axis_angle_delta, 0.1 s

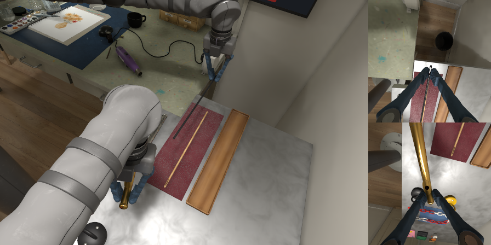R 494 -100 925, -8 -21 -98, 100 0 -8, 17. L 715 377 920, 12 0 -99, 92 -39 11, 4. Camera 583 -281 1445, 5 62 -78, 99 7 12

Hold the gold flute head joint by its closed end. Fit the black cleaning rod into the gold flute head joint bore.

right position: -0.7 -1.3 0.0; rotation: 0.00 0.00 -1.00 18.7; gripper: 0.0
left position: -1.8 0.4 0.3; rotation: 0.35 0.94 0.00 5.3; gripper: 0.0
